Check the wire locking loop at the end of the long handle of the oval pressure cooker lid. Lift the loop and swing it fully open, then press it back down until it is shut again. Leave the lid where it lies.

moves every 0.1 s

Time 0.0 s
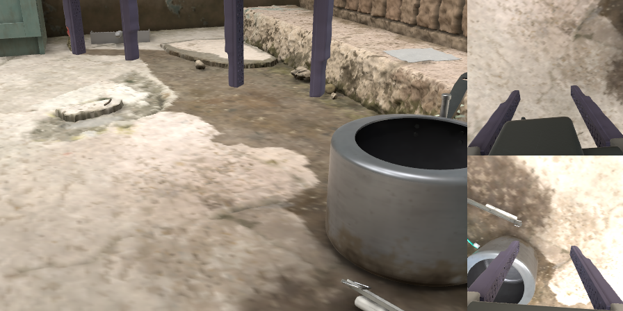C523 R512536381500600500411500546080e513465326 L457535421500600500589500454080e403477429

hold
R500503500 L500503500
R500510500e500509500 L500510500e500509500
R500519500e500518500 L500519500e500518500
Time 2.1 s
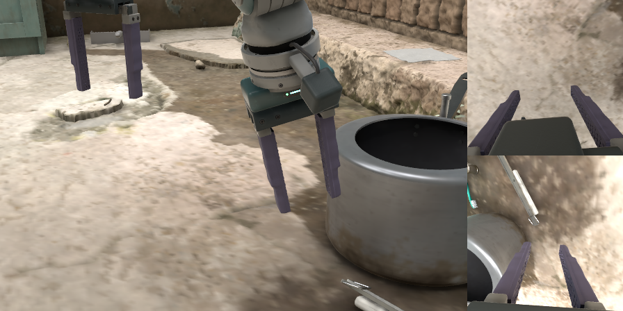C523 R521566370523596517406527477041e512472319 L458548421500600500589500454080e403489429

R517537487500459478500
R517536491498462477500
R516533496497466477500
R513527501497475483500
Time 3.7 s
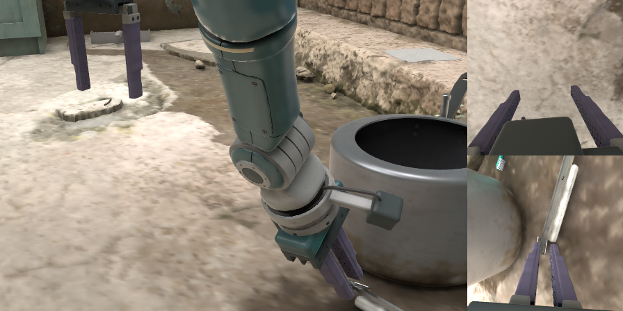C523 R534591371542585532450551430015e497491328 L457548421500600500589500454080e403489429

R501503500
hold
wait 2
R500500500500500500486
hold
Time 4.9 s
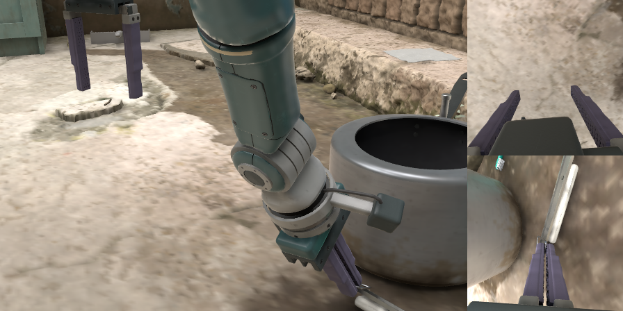C523 R534592371542585532450551430003e497492329 L458548421500600500589500454080e403489429

R500500500497496498500
R500499499494491495500
R501498501487481489500
R502497502483474486500
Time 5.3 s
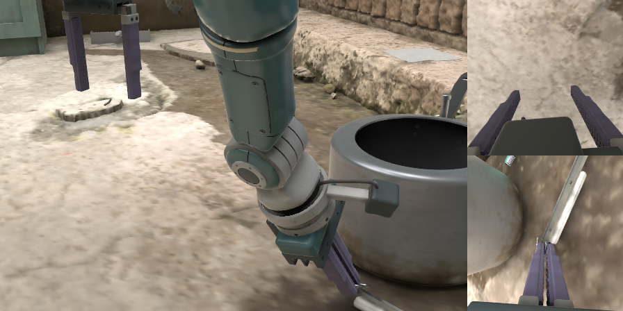C523 R534591371544585530461548421003e498491329 L457548421500600500589500454080e403489429

R502498502487480490500
R501499501495491496500
hold
hold
hold
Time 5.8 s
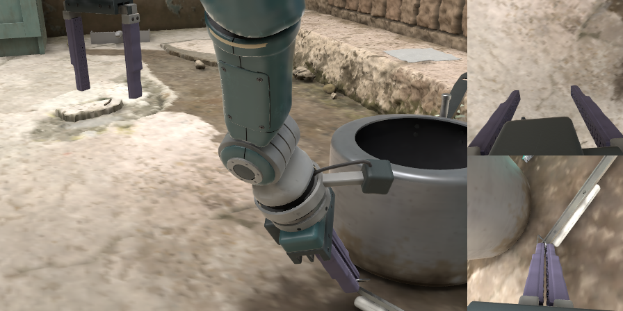C523 R534591371547584528480541411003e499491330 L457548421500600500589500454080e403489429

R500499500496492498510
R500498501492482495505
R499497503486472492500
R499497504482465489500
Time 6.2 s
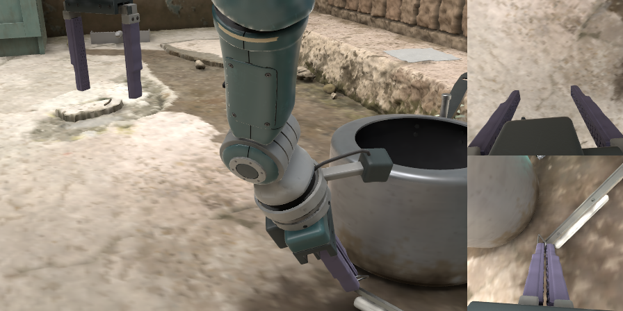C523 R534590372546584529501532405005e502490331 L457548421500600500589500454080e403489429

R498498505479461487500
R498499504478458485500
R497499504477457485500
R496500504476455484500
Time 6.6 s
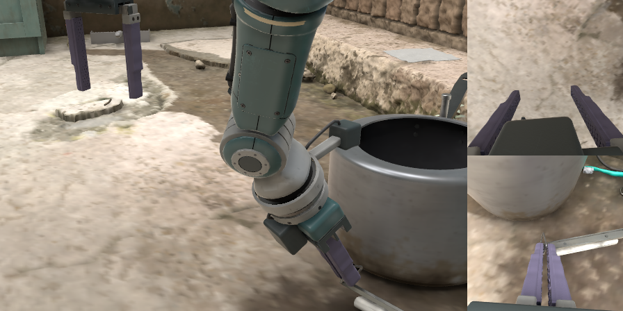C523 R533590373546584529556499417006e506488334 L458548421500600500589500454080e403489429

R496501504476454484500
R496501503476454484500
R496502502476455484500
R496503502476456484500
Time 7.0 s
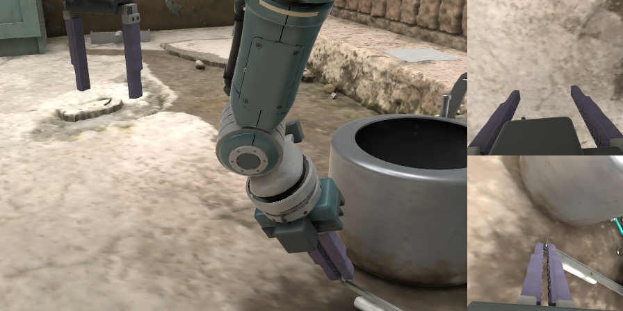C523 R532590374545584529587466463006e509487338 L458548421500600500589500454080e403489429

R496503501477457485500
R496503501478459486500
R497503500480463487500
R498504499483468488500
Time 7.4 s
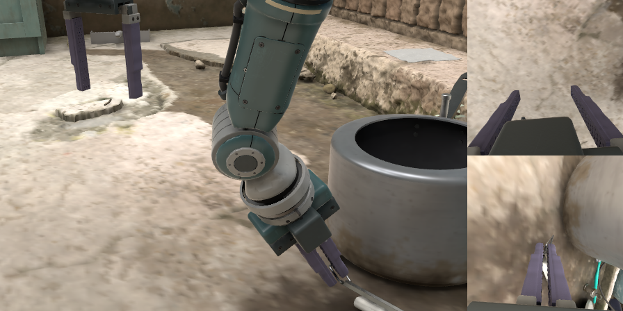C523 R530591375545584529580447528006e510488342 L458548421500600500589500454080e403489429

R499503499486474491500
R499502499490481493500
R500501500494490496500
R500501500498496499500
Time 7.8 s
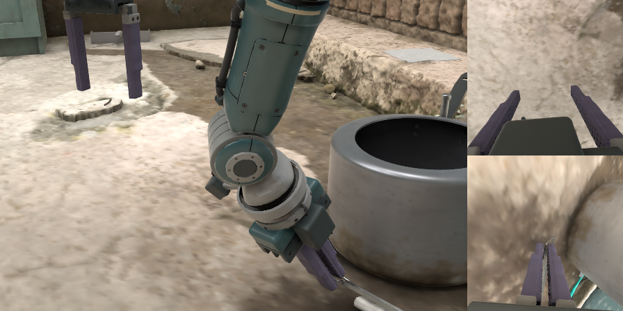C523 R530592375546584529558447561007e509488344 L457548421500600500589500454080e403489429

hold
hold
R500499500504508503503
R500498500508516506500
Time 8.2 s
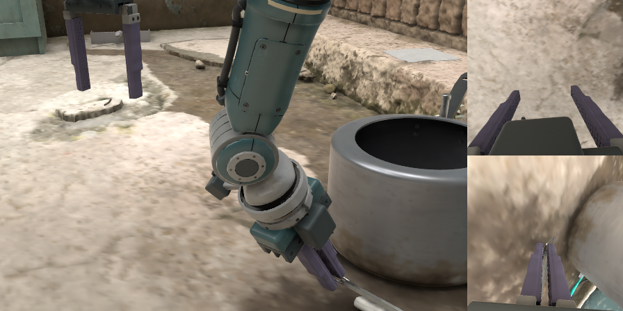C523 R530592375545584530559447561007e510488344 L458548421500600500589500454080e403489429

R501497500513526509500
R502496500517533511500
R503496500521538513500
R504497500522540514500
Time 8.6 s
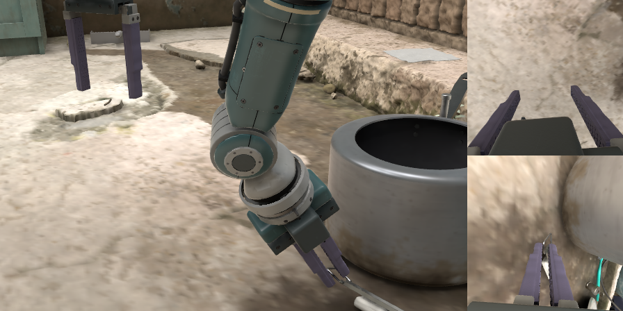C523 R530591375546584529582448524009e509487341 L457548421500600500589500454080e403489429

R504497499523542515500
R505497499523543515500
R504498498524544516500
R504499498524545516500
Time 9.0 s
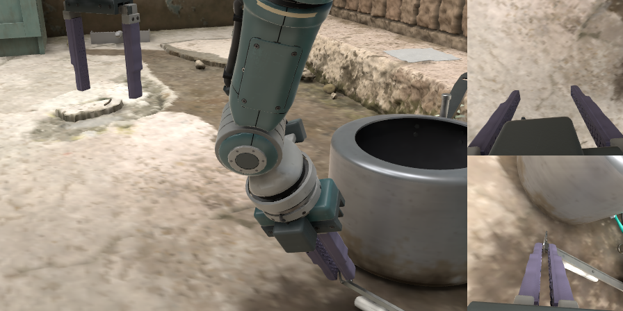C523 R532590374546584529586468460009e508487337 L457548421500600500589500454080e403489429

R503499497524545516500
R504500497524544516500
R503501496523543515500
R503501496522542515500
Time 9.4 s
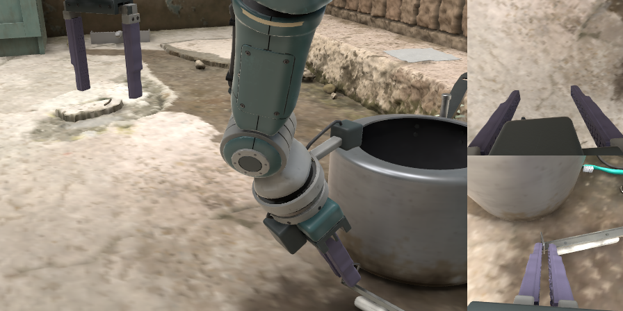C523 R533590373545584529541509409009e505488333 L457548421500600500589500454080e403489429

R502501496521540514500
R502502496520538514500
R501503496519535513500
R500502496517530512500
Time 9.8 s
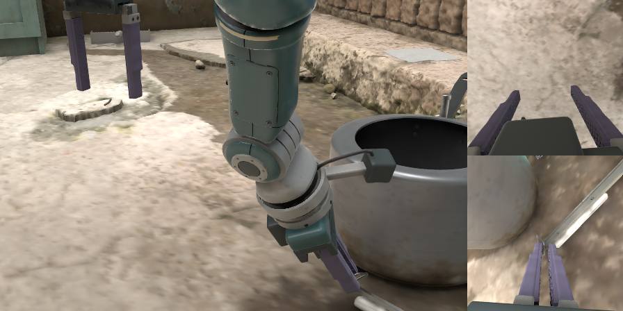C523 R534590371545584529487539409009e500490330 L457548421500600500589500454080e403489429

R500502497514524511500
R500501498511517509500
R500500499506509505500
R500498499502505502540
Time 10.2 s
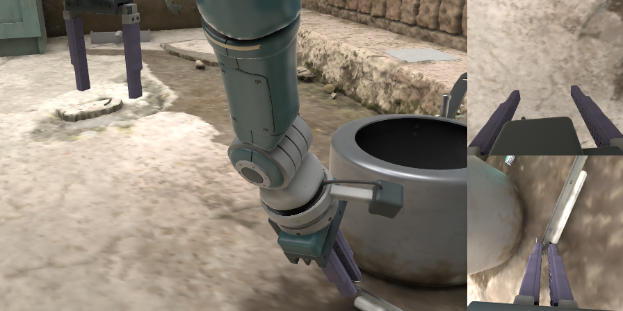C523 R534591371542585532460549422009e498491328 L457548421500600500589500454080e403489429

R502498501497509504540
R503499501494518508540
R504500502492523511537
R502500502491524512500
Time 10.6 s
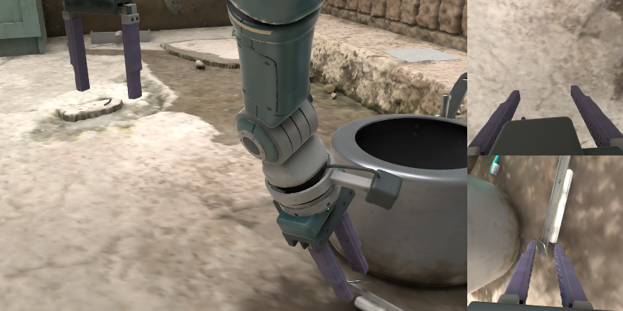C523 R535590371540590518441540430033e503489332 L457548421500600500589500454080e403489429

R500500501494517509500
R499501500
R502506497
R506511496
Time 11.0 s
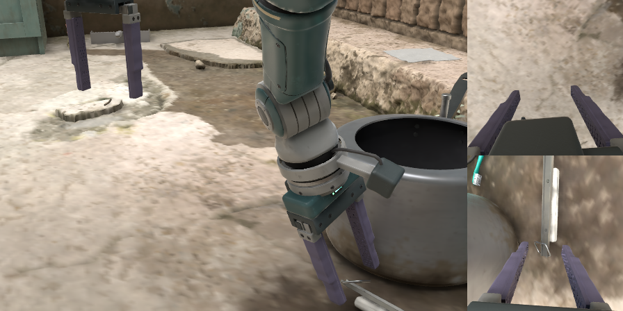C523 R535591371534594508428531438052e506489336 L457548421500600500589500454080e403489429

R507512498
R506509501
R503505502
hold
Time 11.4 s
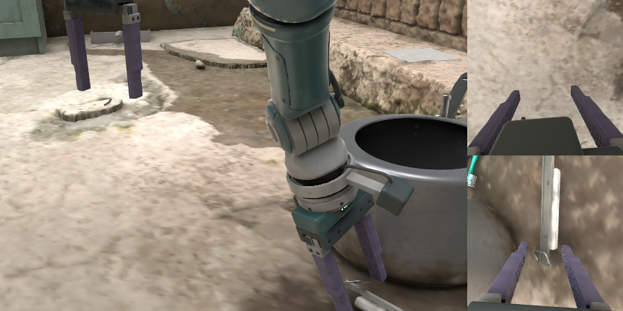C523 R538595371534594508428532438052e504491340 L458548421500600500589500454080e403489429

hold
hold
hold
R500500500500500500460
R500500500500500500460
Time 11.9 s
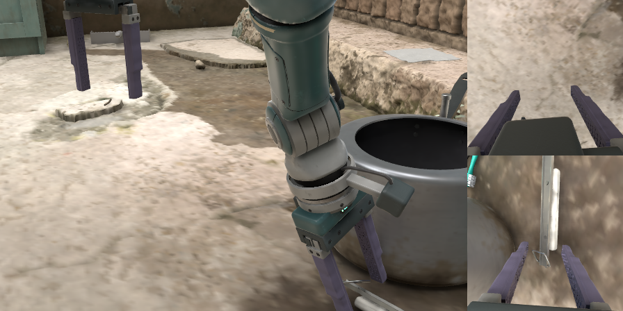C523 R537595370534594508428532438052e504491340 L458548421500600500589500454080e403489429

R500500500499500500460
hold
R500500500500500500460
R500500500501500500462
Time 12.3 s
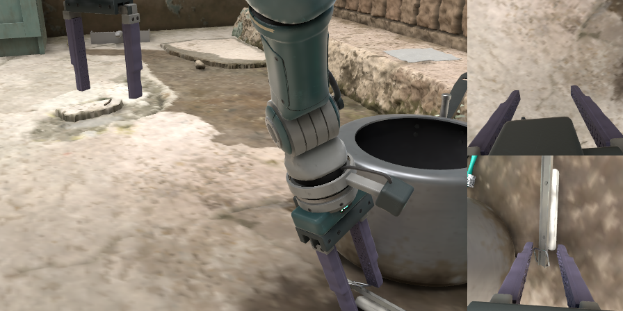C523 R537595370534594507428531438037e504491340 L457548421500600500589500454080e403489429

hold
R501500501500500500500
hold
R500502501
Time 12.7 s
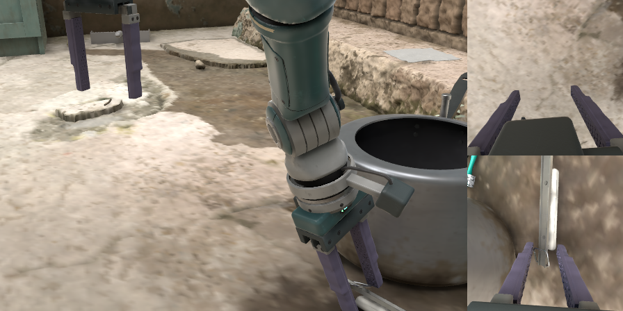C523 R537595370534594508428531438037e504491340 L457548421500600500589500454080e403489429

R500504500
R499506500
R498506499
R497505498
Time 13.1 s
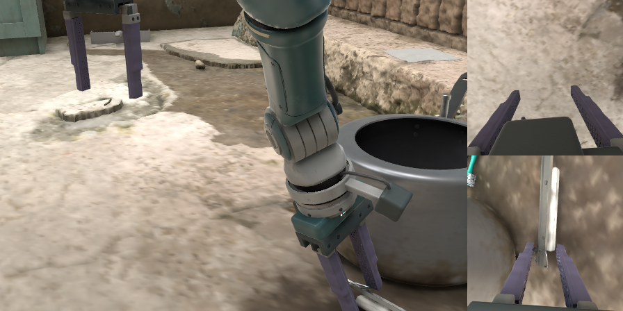C523 R538597371535593509429533438035e503492342 L458548421500600500589500454080e403489429

R495504497
hold
hold
hold
R497501497
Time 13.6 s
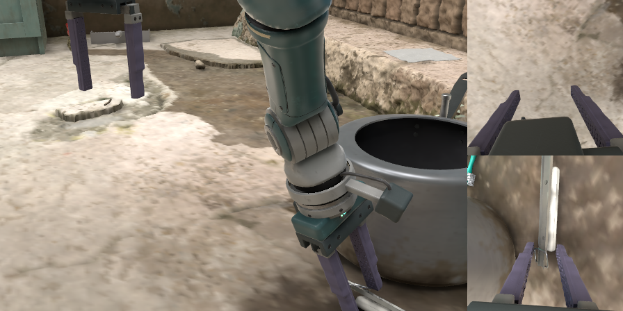C523 R538596371535593509429533438035e503492342 L458548421500600500589500454080e403489429

R498498498
R499496498
R500496499499501501517
R500497499
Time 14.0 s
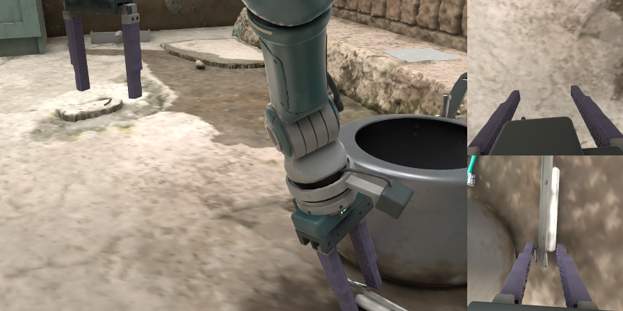C523 R537595371534594508429532438035e504492341 L457548421500600500589500454080e403490429

hold
hold
R500500499
hold
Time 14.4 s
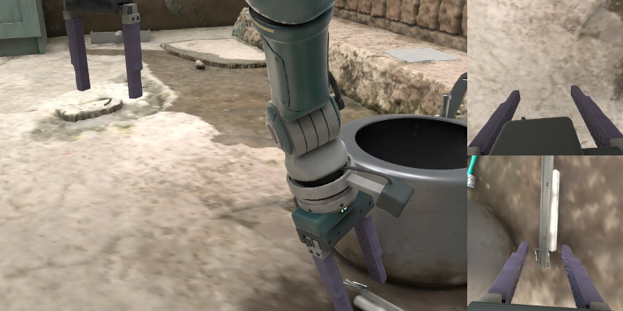C523 R537595370534594508428531438052e504491340 L458548421500600500589500454080e403489429

R500499500
R498495500
R496489499
R493480498
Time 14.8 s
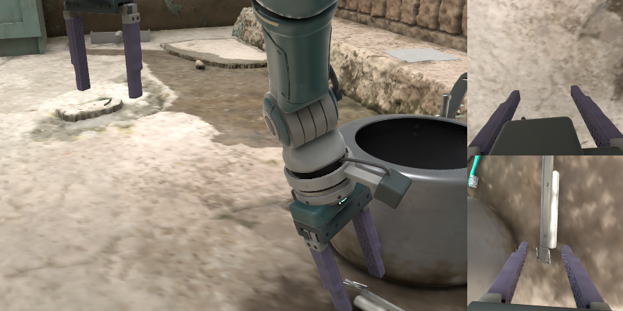C523 R536592370534594508428531438052e505490338 L457548421500600500589500454080e403489429

R490473497
R489468497e516478478
R488467497e516477482
R489472497
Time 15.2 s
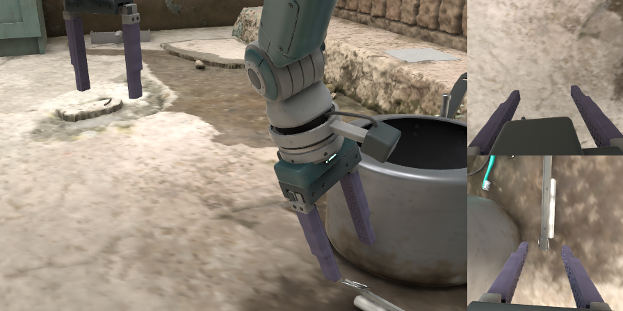C523 R532580369534594508428531438052e511482330 L458548421500600500589500454080e403490429

R492478498
R495488499
R498495500
hold
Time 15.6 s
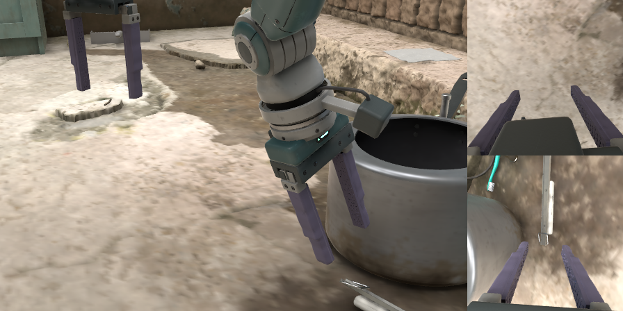C523 R530575369534594507428531438052e513478327 L457548421500600500589500454080e403489429

hold
hold
hold
hold
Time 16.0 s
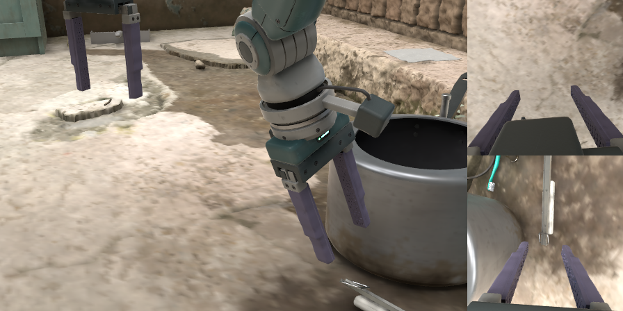C523 R530575369534594507428531438052e513478327 L458548421500600500589500454080e403489429

hold
hold
hold
hold
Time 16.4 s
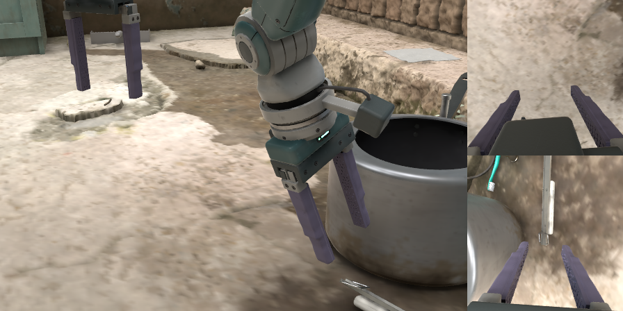C523 R530575369534594507428531438052e513478327 L457548421500600500589500454080e403489429

done
